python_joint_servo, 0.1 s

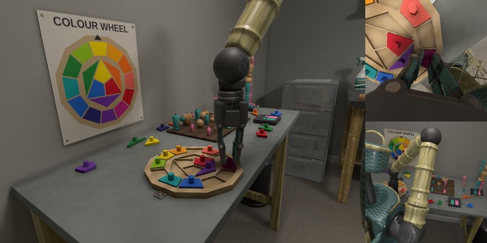R joints 142 -6 53 123 -46 -37 127, 438 174 50, 0 0 -100, -63 -78 0, 22. Torso joints 511. Base. Camera 62 570 297, 80 -53 -27, -56 -83 -4
arm.servo_j([2.478, -0.112, 0.923, 2.151, -0.809, -0.644, 2.223])
arm.gripper.move(0.022)
torso.move(0.511)
base.move(0.000, 0.000, 0.000)

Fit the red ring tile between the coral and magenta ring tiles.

arm.servo_j([2.487, -0.058, 0.940, 2.160, -0.807, -0.691, 2.171])
